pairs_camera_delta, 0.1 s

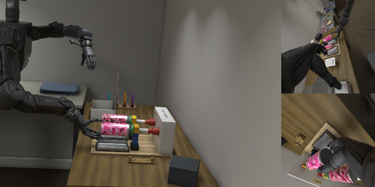R -192 164 1588, 99 6 11, -9 95 31, 71, tips 13 -2 104, 19 81 105, 3 83 105, -11 79 102, -24 78 91. L -309 -150 1917, -12 97 20, -49 -24 84, 81, tips 12 21 98, 18 -99 98, 3 -100 100, -11 -100 96, -23 -96 80. Base. Camera 624, 9 -97 -22

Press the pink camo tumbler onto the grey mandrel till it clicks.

R: position x=-37 y=-11 z=-12 rotation rx=+0.0 ry=+0.1 rz=-0.1 grip=+10 thumb thumb_x=+0 thumb_y=-6 thumb_z=+0 index index_x=-1 index_y=+3 index_z=+0 middle middle_x=+0 middle_y=+7 middle_z=+0 ring ring_x=+1 ring_y=+7 ring_z=+0 little little_x=+0 little_y=+7 little_z=-3 | L: position x=+0 y=+0 z=+0 thumb thumb_x=+0 thumb_y=+0 thumb_z=+0 index index_x=+0 index_y=+0 index_z=+0 middle middle_x=+0 middle_y=+0 middle_z=+0 ring ring_x=+0 ring_y=+0 ring_z=+0 little little_x=-1 little_y=-1 little_z=+0
